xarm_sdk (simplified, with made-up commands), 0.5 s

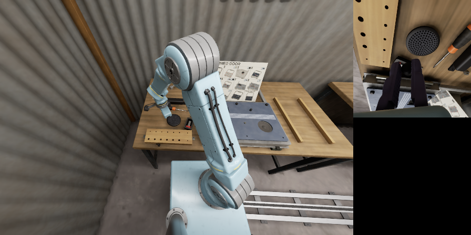R 451 256 161, 5 -10 -99, 90 43 0, 16. Base. Head 0 55. Camera 12 185 740, 57 0 -82, 0 -100 0
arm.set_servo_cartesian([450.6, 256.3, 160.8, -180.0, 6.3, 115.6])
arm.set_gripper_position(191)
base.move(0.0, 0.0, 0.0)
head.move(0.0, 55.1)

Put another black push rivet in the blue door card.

arm.set_servo_cartesian([432.8, 115.9, 161.6, -180.1, -12.4, 116.3])
arm.set_gripper_position(0)
